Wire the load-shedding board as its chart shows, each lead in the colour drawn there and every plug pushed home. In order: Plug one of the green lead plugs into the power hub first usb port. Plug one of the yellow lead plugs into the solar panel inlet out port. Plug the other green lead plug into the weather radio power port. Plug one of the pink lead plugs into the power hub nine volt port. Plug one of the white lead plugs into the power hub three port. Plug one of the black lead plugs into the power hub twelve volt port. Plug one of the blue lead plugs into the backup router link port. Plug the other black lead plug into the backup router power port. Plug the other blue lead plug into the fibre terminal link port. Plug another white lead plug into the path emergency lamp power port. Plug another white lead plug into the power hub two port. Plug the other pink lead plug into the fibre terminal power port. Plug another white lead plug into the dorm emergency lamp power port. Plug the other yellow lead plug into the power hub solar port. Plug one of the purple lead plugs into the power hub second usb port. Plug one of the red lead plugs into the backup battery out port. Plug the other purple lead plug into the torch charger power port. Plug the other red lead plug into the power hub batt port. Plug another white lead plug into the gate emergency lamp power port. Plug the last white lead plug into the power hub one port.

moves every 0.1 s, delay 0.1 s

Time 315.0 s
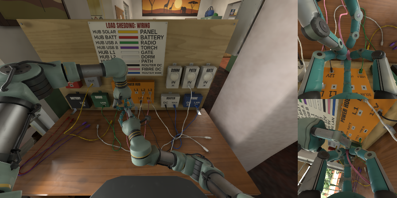C536 R469595351459496591483598496011t500486647i512507647m489506646e557625291 L466597359499600500417500444009t500515632i510494631m490494631e413531313 E500536

Rt500502500i498499500m501500501
Rt500506498i493496496m506497497
Rt500509496i489494493m511494493
Rt500506497i492495495m508495495
R500499501t500507497i491495495m509495495
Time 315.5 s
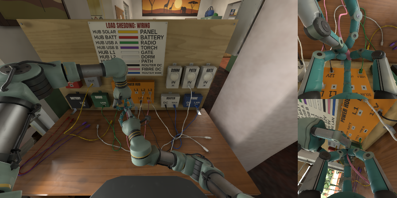C536 R469595351459496591483598496002t500491645i508504644m492504645e557625291 L466597359500600500417500444009t500515632i510494631m490494631e413531313 E500536

R499499503t500508496i490494494m510494494
R499498503i489494493m512493493
Rt500510495i487493492m513493492
Rt500511494i485492491m515492491
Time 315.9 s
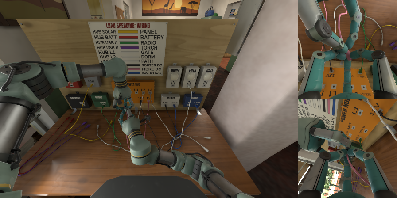C536 R468595352459496591483598496002t500491645i507504644m493505645e557625292 L466596360499600500417499444009t500515632i509494631m490494632e413531313 E500536

Rt500512493i484491489m516490489
hold
R500499501
Rt500512493
hold
Lt500496497i500503499m502503498
Lt500499500i500501500m501500500
Lt500502500i501499500m499499500
Lt500503500i503499500m498499500
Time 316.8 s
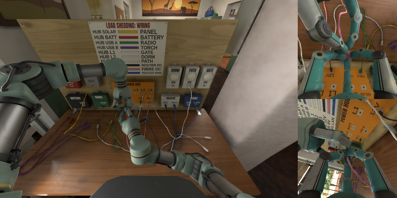C536 R468595352459496591483598496001t500491645i507504644m493504645e557625292 L466596359499600500417499444011t500516633i509494631m489493632e413531313 E500536

Lt500504499i505498500m497499499
Lt500505500i507497501m495498500
Lt500502500i506497501m494497499
Lm495497500
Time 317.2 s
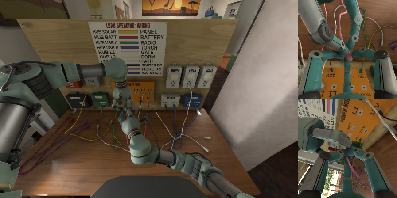C536 R468595352459496591483598496001t500491645i507504644m493504645e557625292 L466597359499600500417499444023t500521632i516491632m484491632e413531313 E500536

Lm498499500
hold
Li501500500
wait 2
L500493504
L500486510
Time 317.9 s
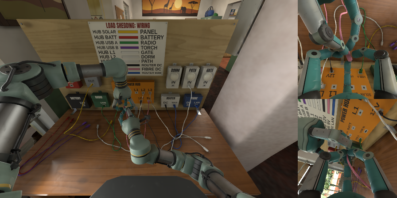C536 R468595352459496591483598496001t500491645i507504644m493504645e557625292 L466596359499600500417499444026t500521632i518490632m482489632e413531313 E500536

L500473513500501500500
L499463511500504500500
L492465505501515500500
R503498498 L484474499501526500500
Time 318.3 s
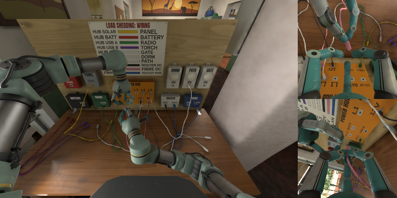C536 R468596352459496591483598496001t500491645i507504644m493504645e557625292 L466588363500600500416500446026t500521632i518490632m482490632e416528313 E500536

R511496499 L476487494500533501500
R522495500501501500500 L473494492500536501500
R537492501501502500500 L473499491500537501500
R550490502500503500500e543494500 L473500491500538500500
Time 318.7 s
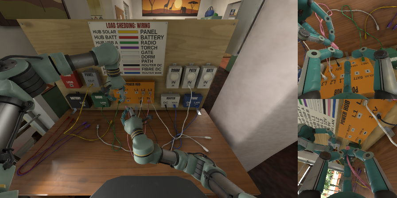C536 R473595352459496591483598497001t500491645i507504644m493504645e560625292 L458583362499600500402499482026t500521632i518490632m482490632e411528311 E500536

R560488502500503501500 L474500491500538500500
R564487502500503500500 L474500491499538500500
R566486502500503500500 L473500491500537500500
R566486502500503500500 L473500490500537500500
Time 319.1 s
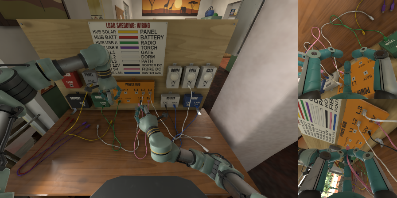C536 R495591354463496593483598497001t500491645i507504644m493504645e580621290 L447584359500600500405500532026t500521632i518490632m482490632e400535307 E500536

R566486503501503500500 L472500491500537500500
R566487503501503500500 L473500491500537501500
R566487503501503500500 L474500491500536501500
R566487502500503500500 L477500491500533501500
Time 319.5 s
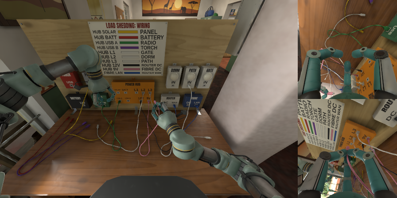C536 R518587355466496594483598498001t500491645i507504644m493504645e602614284 L437584357500600501428499569026t500521632i518490632m482490632e393540304 E500536

R565487502500504500500 L481500493500527500500
R565487502500504500500 L486500495500520500500
R565489503500504500500 L492499497
R566492502500504500500
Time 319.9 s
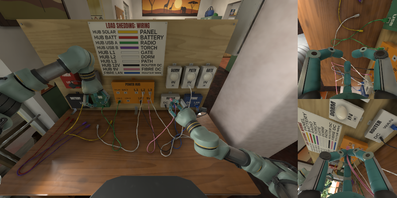C536 R540583356470496595482598499001t500491645i507504644m493504645e621603274 L432585355500600501449499586026t500521632i518490632m482490632e389543301 E500536

R566499502500505500500
R566505502501506500500
R564512502501507500500 L500499498500500500500
R562517503500507500500
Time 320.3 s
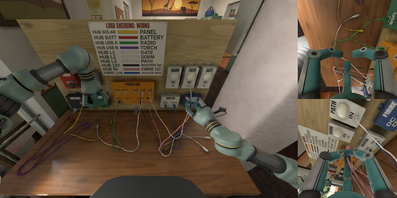C536 R563584358476495597482598500001t500491645i507504644m493504645e634592259 L431585355500600501450499586026t500521632i518490632m482490632e388543302 E500536

R557525506500508500500
R550532511500509500500e505500482
R535542518500509500500e493520496
R520549525500509500500e481536508
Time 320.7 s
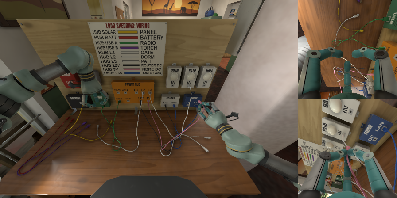C536 R580593361484496599482598502001t500491645i507504644m493504645e638589252 L431585355500600501450499586026t500521632i518490632m482490632e388544302 E500536

R507555530500509500500e471548516
R500554532501508500500e466549520
R495550532500507500500
R493544532500505500500
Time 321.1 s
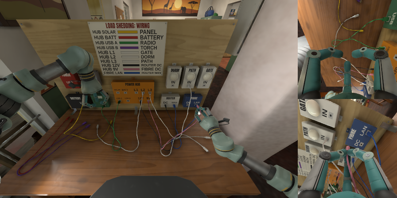C536 R583613372495495600482598504001t500491645i507504644m493504645e627606257 L431585355500600501450499586026t500521632i518490632m482490632e388543301 E500536

R492536532500504500500
R492530531
R492523527
R493517522
